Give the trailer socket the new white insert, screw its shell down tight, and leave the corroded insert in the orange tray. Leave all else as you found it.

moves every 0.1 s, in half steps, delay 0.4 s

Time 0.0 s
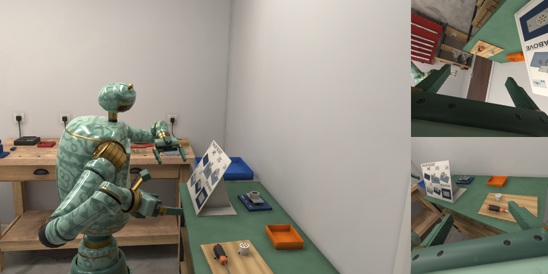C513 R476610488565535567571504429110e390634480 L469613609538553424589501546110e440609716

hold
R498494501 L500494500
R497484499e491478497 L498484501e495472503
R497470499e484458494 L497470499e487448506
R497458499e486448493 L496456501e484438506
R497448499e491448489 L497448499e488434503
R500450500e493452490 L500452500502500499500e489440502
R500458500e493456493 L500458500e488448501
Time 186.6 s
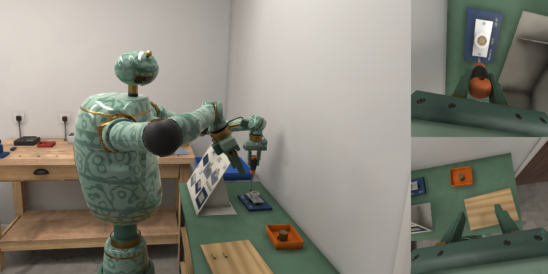C513 R533589513546588511522500403059e476546441 L568628654499600501403499478032e499582666

L500498500501390499500
L500498500499390499500
L499498499499390499500
L499498499501388499500
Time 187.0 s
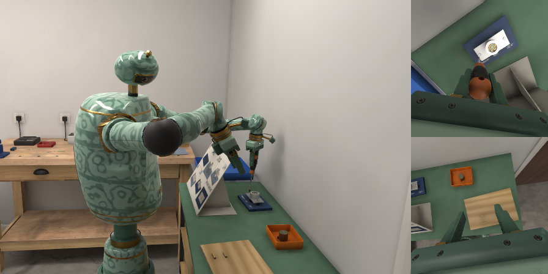C513 R533589513546588511522500403059e476546441 L567627654498600500453499412032e499580667

L500500500501396499500
L499506501500436500500
L499510501499478499500
L499508501
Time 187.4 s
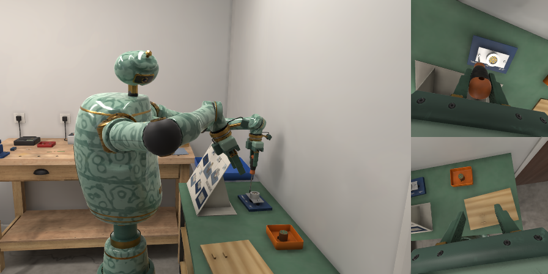C513 R533589513546588511522500403059e476546441 L568627654499600498535499406032e498578669

hold
hold
hold
L500504500501548501500
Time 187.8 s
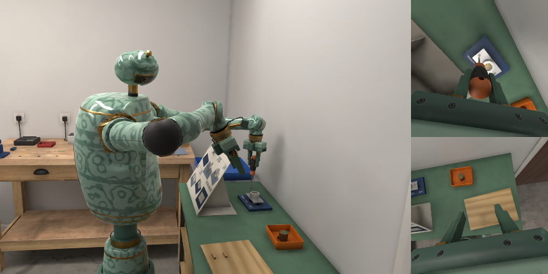C513 R533589513546588511522500403059e476546441 L568629654500600498576499435032e498577670

L500502500500596500500
L499502501500612500500
L499502501503612500500
L499502501503612500500
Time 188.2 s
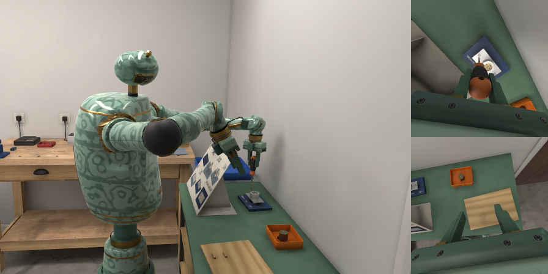C513 R533589513546588511522500403059e476546441 L568629654500600498573499432032e498577670

L499504501503612500500
L500504500501612501500
L500504500501612501500
L499504501500612500500
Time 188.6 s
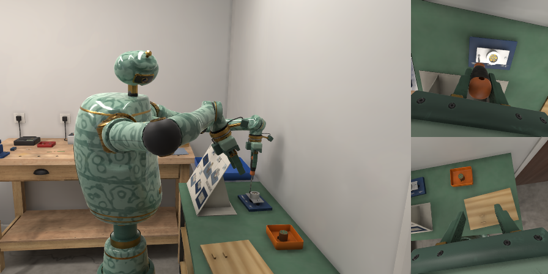C513 R533589513546588511522500403059e476546441 L568629654499600498498498400032e498579669

L499504501501612499500
L500504503501612499500
L500504500501612499500
L500504500500612500500
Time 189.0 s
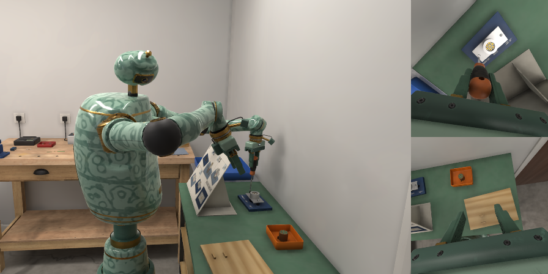C513 R533589513547588511522500403059e476546441 L568629654498600499430498428032e499581667

L500504500500612500500
L500504500500610500500
L500504500501612499500
L500504500499612499500
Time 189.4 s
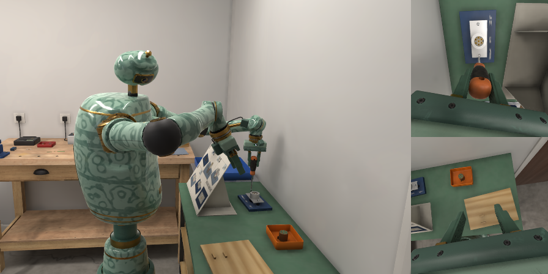C513 R533589513547588511522500403059e476546441 L567629654499600501401499516032e499583666

L500504500499612499500
L500504497500612500500
L500504497500612500500
L500502497497612500500
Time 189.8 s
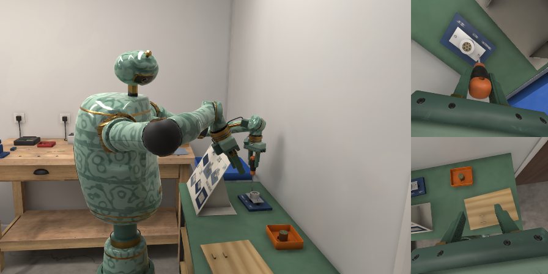C513 R533589513546588511522500403059e476546441 L567629654500600501447499585032e498585665

L501500499497604500500
L500496500499564501500
L499490499500514500500
L499490499500456500500
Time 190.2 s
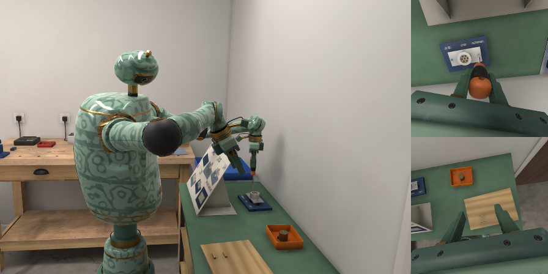C513 R533589513547588511522500403059e476546441 L568629654501600502519498598032e498587665

L500494500500410500500
L501498501500392500500
L499500501501390499500
L499498501501390499500
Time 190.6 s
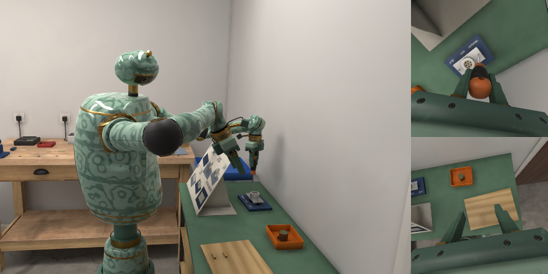C513 R533589513546588511522500403059e476546441 L568628654501600500558499582032e498588664

L499496501500388500500e501496499
L497498500500388500500
L499500499501388499500
L500498500501388499500
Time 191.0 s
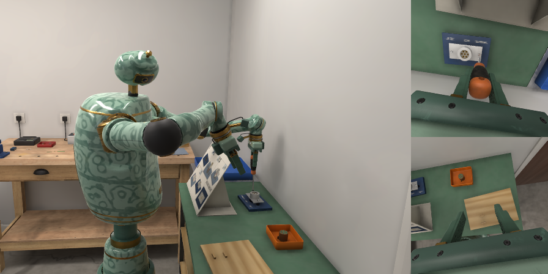C513 R533589513546588511522500403059e476546441 L568628654500600501480499598032e498586665

L497498500500390500500
L497498500500388500500
L499498501500388500500
L500498500499390499500
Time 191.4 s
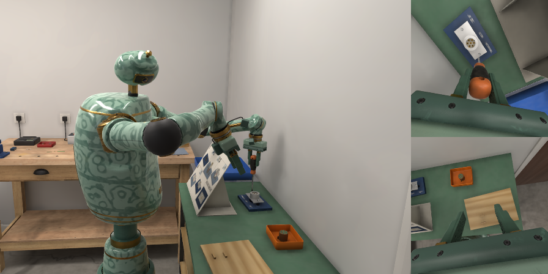C513 R533589513546588511522500403059e476546441 L568627654500600502418499558032e499584666

L500498500500390500500
L497498500500388500500
L497498500501388499500
L499498499501388499500
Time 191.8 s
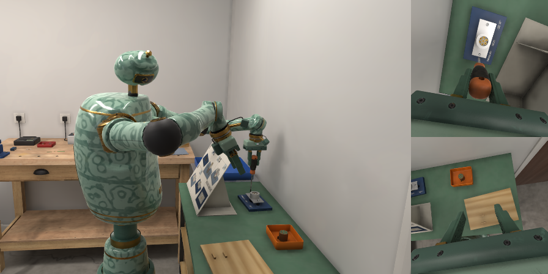C513 R533589513546588511522500403059e476546441 L568627654499600500406499466032e499582667

L499498499500390500500
L500498500499390499500
L500498500499390499500
L499498499500388500500
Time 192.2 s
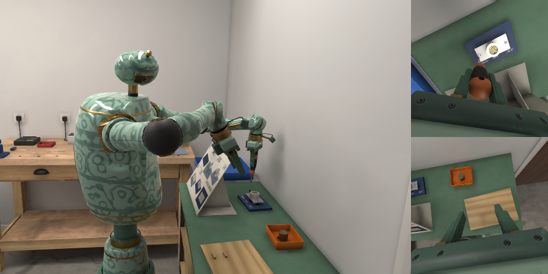C513 R533589513546588511522500403059e476546441 L568627654499600500454499411032e499579668

L499500501501396499500
L499506501501438499500
L499512501500478500500
L500508500
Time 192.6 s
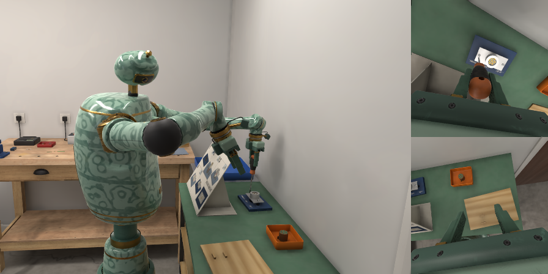C513 R533589513546588511522500403059e476546441 L568627654499600499547499412032e498577669

hold
hold
L500504500501548499500
L499502499503596497500
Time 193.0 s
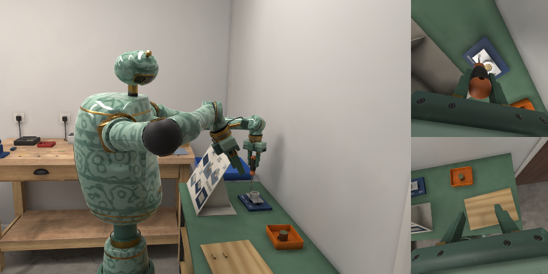C513 R533588513547588511522500403059e476546441 L567629654500600499577499436032e498576670

L499504501501612499500
L499504504500612500500
L499504501503612500500
L499504501503614500500
L500504503503612500500
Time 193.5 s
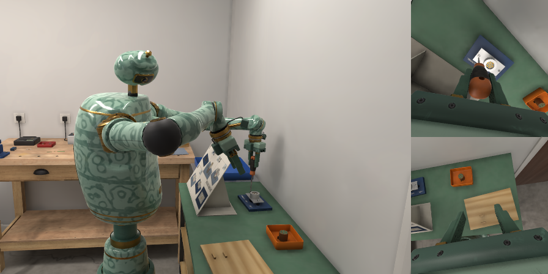C513 R533589513546588511522500403059e476546441 L568629653501600499551499414032e498577670

L500504503503612500500
L500504503503614500500
L500504503500614500500
L499504501500614500500
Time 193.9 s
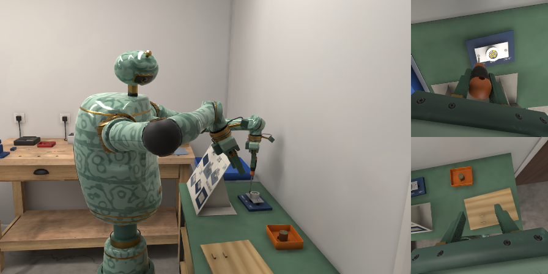C513 R533589513547588511522500403059e476546441 L567629653500600498478498402032e498580669

L500504500501612499500
L501504501501612499500
L500504500500614500500
L500504500500614500500
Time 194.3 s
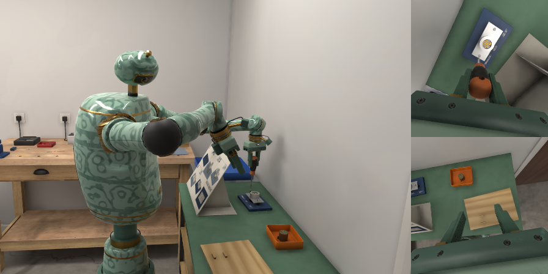C513 R533589513547588511522500403059e476546441 L568629654499600498407499462032e498581667

L500504500500614500500
L500504500500614500500
L501504499499612499500
L500504497499612499500
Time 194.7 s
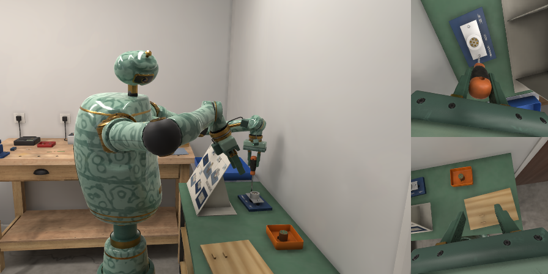C513 R533589513547588511522500403059e476546441 L568629654499600499411499545032e499583666

L499504499500614500500
L499502499499614501500
L499500499499606501500
L499496499499566501500
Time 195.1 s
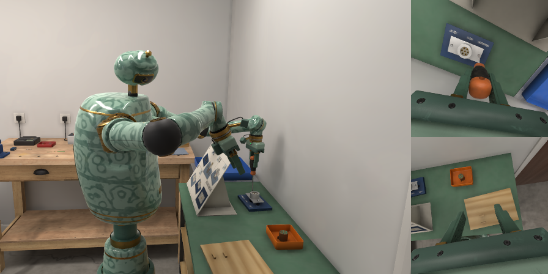C513 R533589513547588511522500403059e476546441 L568629654499600501475499597032e499585665

L500492500500514500500
L500490500500456500500
L499494499500410500500
L500498500500392500500
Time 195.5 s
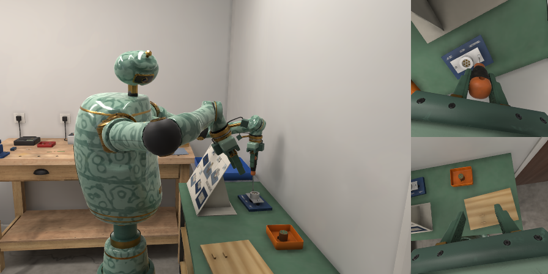C513 R533589513546588511522500403059e476546441 L568629654500600501555499583032e498587664

L500498503501390499500
L499498501501390499500
L497498500500388497500
L497498500499388499500
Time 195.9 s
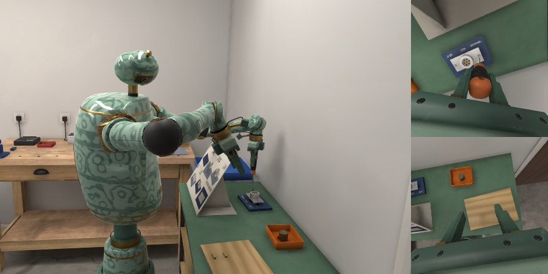C513 R533589513546588511522500403059e476546441 L568628654499600501542500591032e499586664

L500498500500390500500
L500498500500390500500
L499498499500388500500
L497498500500388500500
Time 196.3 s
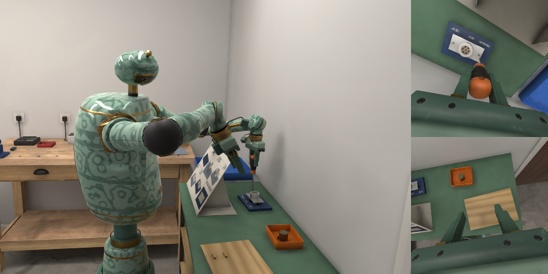C513 R533589513546588511522500403059e476546441 L568628654499600501459499591032e499584666

L499498501500390500500
L499498501500390500500
L499498501500388500500
L499498499500388500500
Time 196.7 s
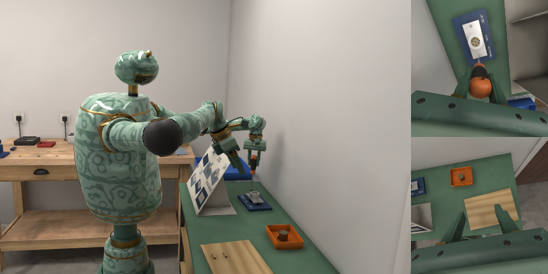C513 R533589513546588511522500403059e476546441 L568627654499600499402499518032e499581667

L499498499500390500500
L500498500501388499500
L499498501501390499500
L497498500499388499500
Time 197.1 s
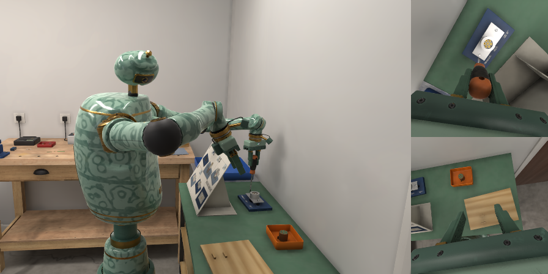C513 R533589513546588511522500403059e476546441 L568627654499600499416499447032e498579669

L499498499499388499500
L500498500500388500500
L501500499500396500500
L500506500500438497500
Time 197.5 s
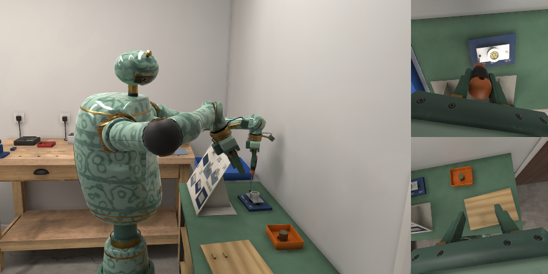C513 R533589513546588511522500403059e476546441 L568628654500600500495500400032e498577670

L500510500500478497500
L499508501
hold
hold
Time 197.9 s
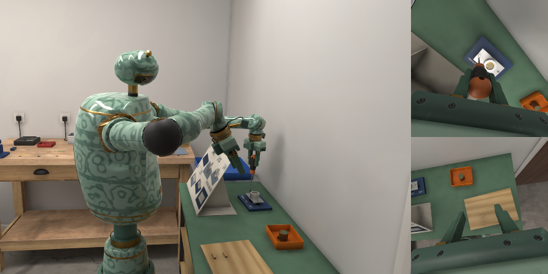C513 R533589513546588511522500403059e476546441 L567628654500600500564500423032e498574670

L499504501501548499500
L497504500501596499500
L499504501501612499500
L497504503503612500500
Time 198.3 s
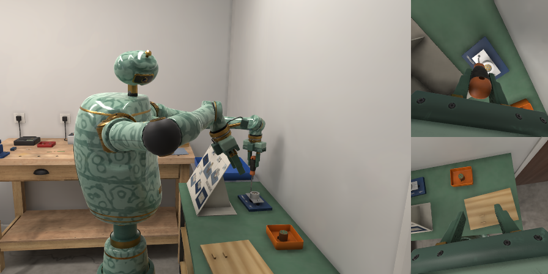C513 R533588513547588511522500403059e476546441 L567629654501600500578499437032e498575671

L499504504503614500500
L499504504503614500500
L500504503503614500500
L500504503503614500500
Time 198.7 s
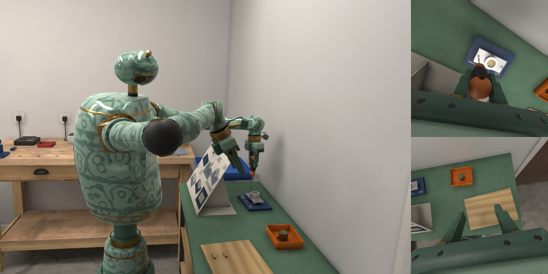C513 R533589513546588511522500403059e476546441 L567629653502600498532498405032e497577671

L500504503503614500500
L500504503501612499500
L499504501501612499500
L500504500501612499500
